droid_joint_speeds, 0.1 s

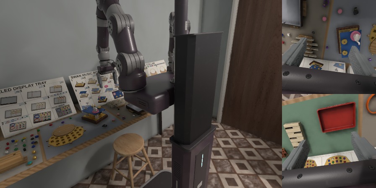R joints 40 28 26 104 0 22 -41, 333 -422 139, 0 0 -100, 0 100 0, 94. L joints -5 17 11 120 0 31 6, 383 158 235, 0 0 -100, 0 100 0, 94. Torso joints 825. Base. Camera -462 536 497, 74 -56 -36, -62 -78 -7

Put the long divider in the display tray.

[0.02, -0.06, 0.01, -0.01, 0.00, 0.06, -0.02, 0.00, 0.01, -0.01, -0.03, -0.01, 0.00, 0.06, -0.01, 0.00, -0.095, 0.000, 0.000, 0.00]
